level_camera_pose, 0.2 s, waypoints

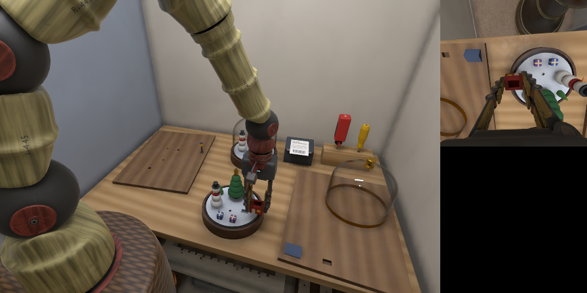R 95 565 543, 0 100 -1, -94 1 35, 39. Base. Camera 668, -2 54 84, 100 3 0
R524641386500600499406501535039 B500500500

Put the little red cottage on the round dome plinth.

R516642392500600500406500534029
